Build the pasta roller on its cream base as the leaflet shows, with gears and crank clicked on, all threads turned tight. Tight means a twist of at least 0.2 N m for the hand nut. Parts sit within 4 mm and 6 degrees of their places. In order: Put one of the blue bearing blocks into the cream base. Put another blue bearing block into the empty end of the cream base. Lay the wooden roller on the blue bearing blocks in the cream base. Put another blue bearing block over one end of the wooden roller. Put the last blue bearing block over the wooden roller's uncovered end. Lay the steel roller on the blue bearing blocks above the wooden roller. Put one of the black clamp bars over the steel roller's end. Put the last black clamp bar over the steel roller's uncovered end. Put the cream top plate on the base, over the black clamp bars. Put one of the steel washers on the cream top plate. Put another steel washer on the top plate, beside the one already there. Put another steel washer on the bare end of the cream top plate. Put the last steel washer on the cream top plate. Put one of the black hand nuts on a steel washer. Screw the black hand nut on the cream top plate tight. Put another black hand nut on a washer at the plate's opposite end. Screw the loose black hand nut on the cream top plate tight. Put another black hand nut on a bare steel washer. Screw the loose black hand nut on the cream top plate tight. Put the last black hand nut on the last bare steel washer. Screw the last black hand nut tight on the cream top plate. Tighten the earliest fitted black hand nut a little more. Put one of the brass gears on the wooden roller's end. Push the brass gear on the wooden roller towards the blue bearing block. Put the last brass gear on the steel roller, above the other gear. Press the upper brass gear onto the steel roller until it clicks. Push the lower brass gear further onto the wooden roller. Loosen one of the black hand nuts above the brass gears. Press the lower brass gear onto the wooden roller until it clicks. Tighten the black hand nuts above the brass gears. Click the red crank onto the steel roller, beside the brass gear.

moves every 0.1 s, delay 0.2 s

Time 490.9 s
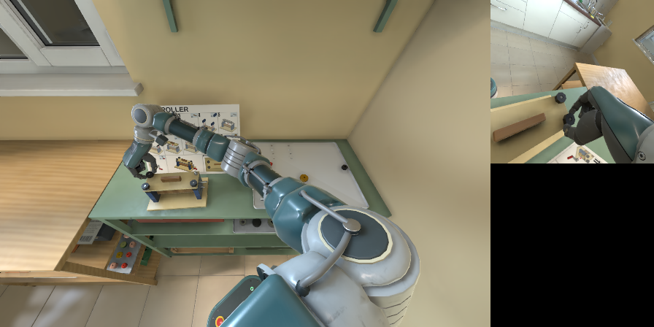C551 R407626337501600500422501438010t514529624i516564625m506544573r490540565l479539559e496591325 E461550

R499500498501555501500t507512497m500500497r500500497l501500497e516521492
R499500500501555501500t509513497m500500497l500500498
R500500502502556501500t505512497i500490497m500500497r500500497l500500498
R501499504502557500500t501509498m500500497l500500498
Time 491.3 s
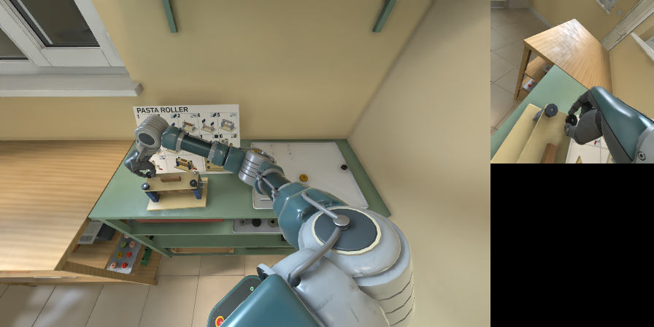C551 R407626336500600499401501512007t514530623i517561624m506544569r490540561l479539555e508602325 E461550

R502498505502558500500t498508498i500491498m500500497r500501497l500501498
R504498506502559500500t498505499m500500497l500501498
R505497505502559500500t499505499i501492498m500500497r500501498
R506497504502552499500i501492497m500501498r500501499l500501499
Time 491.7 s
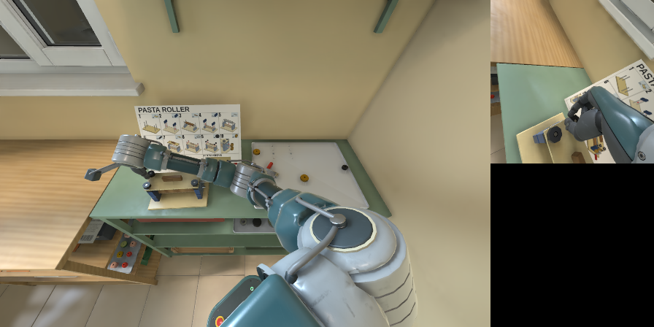C551 R406627336499600499442500581000t517539622i517556624m506544565r490541558l478540553e502607318 E461550

R507497502501530499500t499504499l500501499
Rt499502500i499496499r499501499
R507497500500502498500t498491503i498508503m500499511r500499509l501498508
Rt499491503i498509503
